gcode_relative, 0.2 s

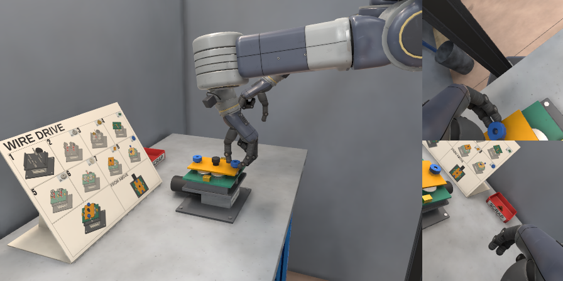R 443 -271 193, 0 0 -100, 94 34 0, 70, tips 15 5 124, 24 89 125, 7 89 125, -10 40 66, -21 39 60. L 419 -1 138, 23 0 -97, 97 -1 23, 21, tips 15 -28 125, 24 -63 125, 6 -64 125, -10 -43 56, -22 -42 51. Base. Camera 190 797 486, 34 -88 -33, -93 -35 0

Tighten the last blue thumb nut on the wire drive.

T1 G91 G1 X0.0 Y0.0 Z0.0 A0.0 B0.0 C0.0 S70.2
T2 G91 G1 X0.4 Y-0.2 Z0.1 A0.0 B0.1 C1.0 S23.2
T2 M100 (thumb) 0.6 8.9 1.8
T2 M100 (index) -0.1 -5.6 0.7
T2 M100 (middle) 0.0 -5.6 1.1
